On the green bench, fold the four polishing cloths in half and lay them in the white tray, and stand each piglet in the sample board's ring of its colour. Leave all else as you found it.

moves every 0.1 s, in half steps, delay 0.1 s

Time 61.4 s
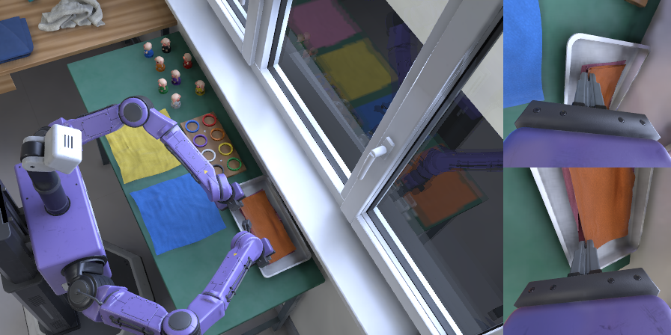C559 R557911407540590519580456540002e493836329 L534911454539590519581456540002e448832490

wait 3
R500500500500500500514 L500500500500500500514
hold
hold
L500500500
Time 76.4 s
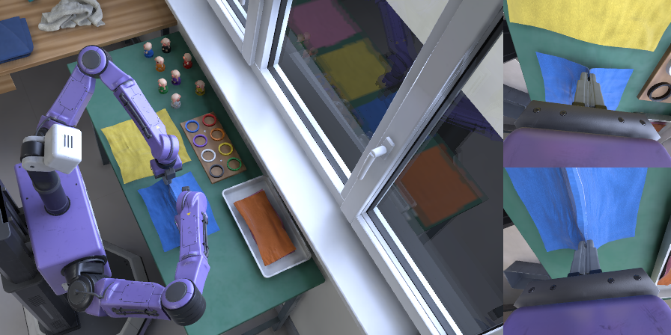C559 R494906424500600500590500543002e493825344 L471906472500600499590500543002e414823527

R500422500500500498500 L500422500502500499500e474476496
R500418498503500495500 L500418500503500495500
R503418497504500491500 L502418499504500491500
R515422489505500489500 L515420491505500489500
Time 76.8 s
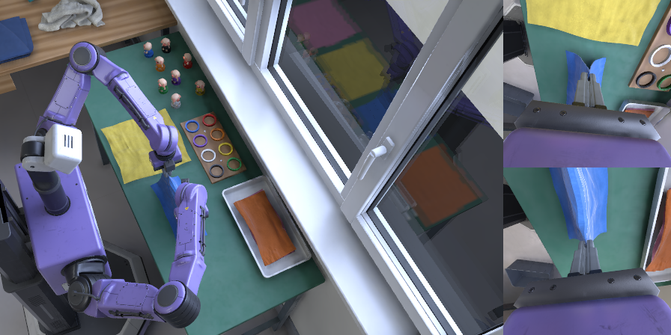C559 R494892424502600502590497543002e489820341 L471892472502600500590498543002e409818526

R534426482506500485500 L531426483508500485500
R561434470509498480500 L557436471511498482500
R581444458510498476500 L576444459512498476500e538468448
R592462453511498474500 L588460452513498474500e549474444
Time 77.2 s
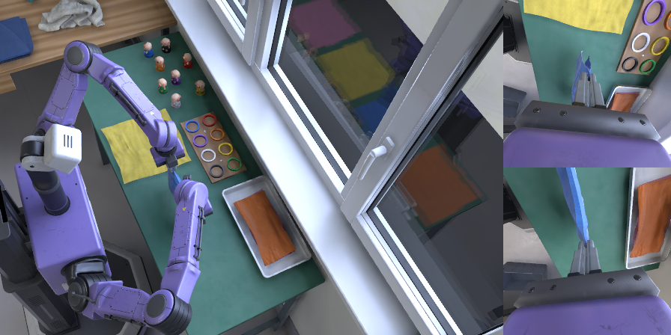C559 R501879421511599507589487543002e485816335 L477879468512599505589487543002e408812521

R592476453511500472500 L590474453513500472500e554480441
R594486454514502470500 L594486454514500470500e553484437
R597490452514502470500 L596490454514500468500e553488435
R597492452514500468500 L598492455514500468500
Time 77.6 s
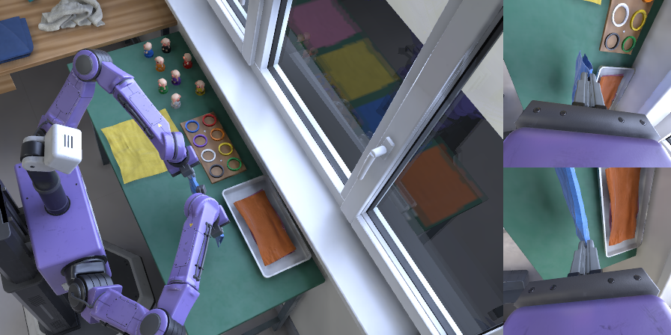C559 R517874413527595515585469542002e481819325 L493874460528595513585469542002e417808511

R598494457514500468500 L597494458514500468500
R593496466515500467500 L595496466515500467500
R591498473514502468500 L593500476517500467500
R591500484515502467500 L593502484517500467500e540512448
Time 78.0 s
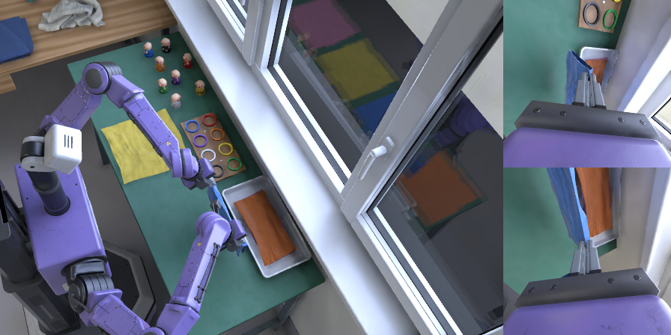C559 R534874406544587523578450538002e479826316 L510873453544587522578451539002e425806499

R591504490515502467500 L593506492515500467500
R587508499515500467500 L588510502515500467500
R582508508515500467500 L584510511515500467500
R580510520515500465500 L579512522517500465500e526518469
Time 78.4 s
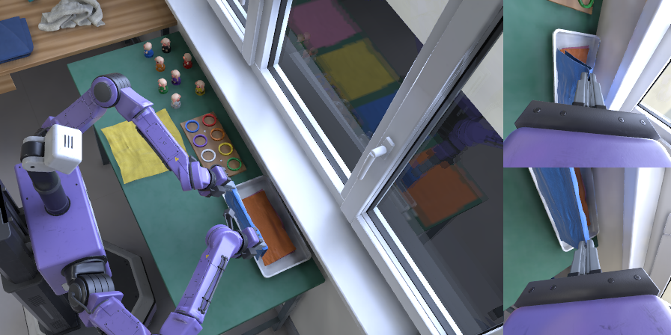C559 R550874404560574530567433533002e480831312 L526874452560575529567433533002e432809490

R577512530518502463500 L579512532518500463500e527520476
R575516537517500465500 L577516540518500463500e526524478
R570518540517500467500 L572520541517500467500e528526480
R563520538513500474500 L563522538513500472500
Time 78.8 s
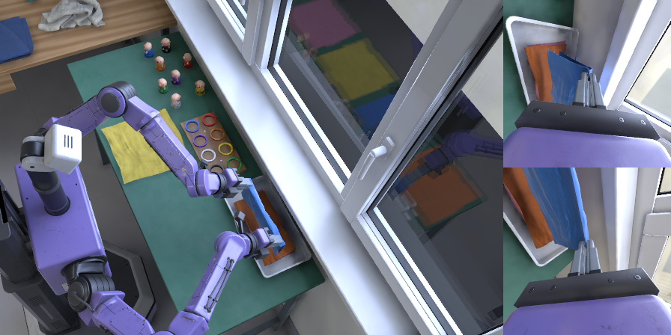C559 R563877410574557536551418525002e484834315 L540876457574557536551418526002e437812485

R555522535511500480500 L555524535509500480500
R547522528507500487500 L548524531507500487500
R541522525504500493500 L543526527504500493500
R538522522503500495500 L538526522
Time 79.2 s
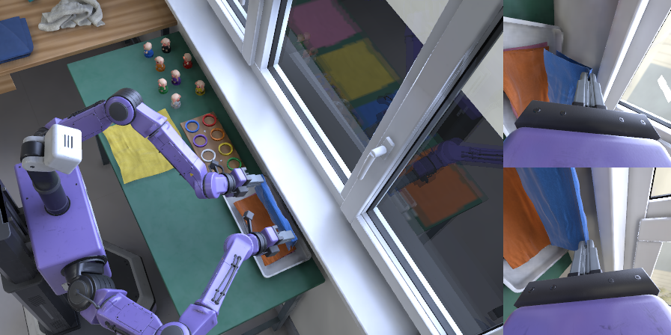C559 R573880415579546539542411520002e489837321 L549880463579547539541411521002e442817483

R534524521 L534524521501500496500
R527522517 L527524517
R519518513 L521520516502500499500
R513512507 L512518509
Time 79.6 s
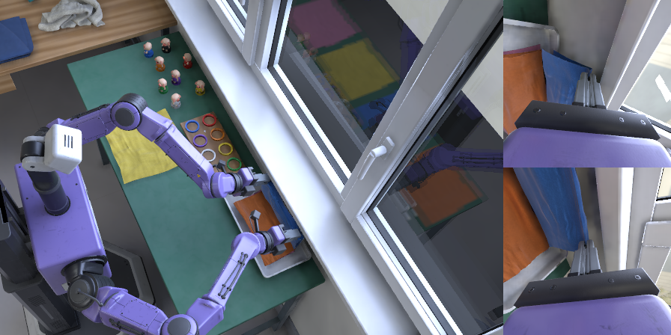C559 R579884418580545540540411519002e493839326 L555884466580545539540411521002e445822482

R507510506 L508512508
Le504510507
R501502502
hold
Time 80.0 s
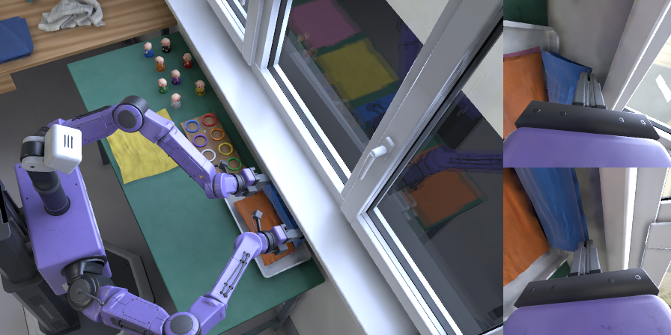C559 R580886419580545540540411519002e494840328 L557885467580545540540410520002e446824482

R500500500
hold
hold
hold
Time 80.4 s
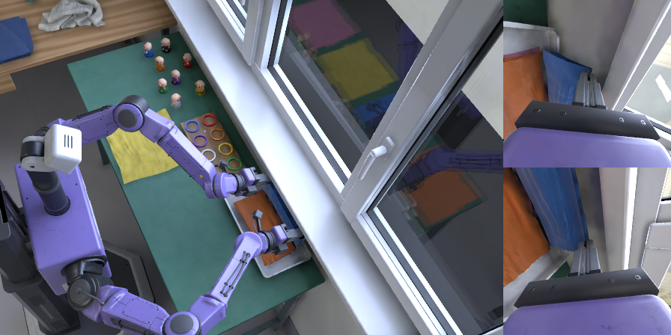C559 R580886419580545540540411519002e494840328 L557885467580545540540410520002e446824483

hold
hold
hold
L500500500
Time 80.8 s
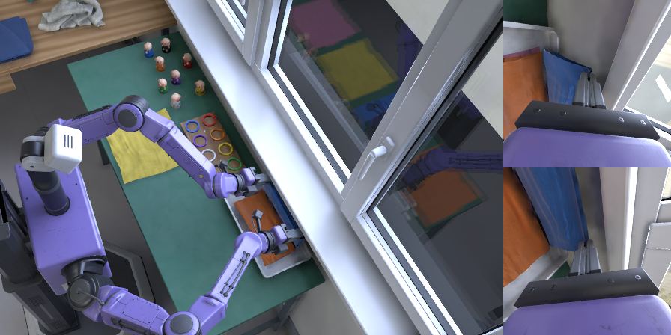C559 R580886419580545540540411519002e494840328 L557885467580545540540410520002e447825483

hold
hold
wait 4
R495502497498502501500 L492504498500500502500
R487508495495502505500 L487510493496500507500
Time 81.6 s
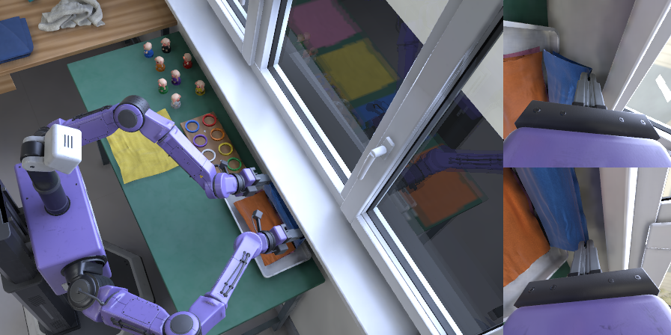C559 R580886419580545540540411519002e494840328 L557885467580545540540410520002e447825482

R478514490493500511500 L478516488495500513500
R472518487492500516500 L473522485492500516500
R469524484491500518500 L469526484491500518500
R469528484489500518500 L469530484491500518500
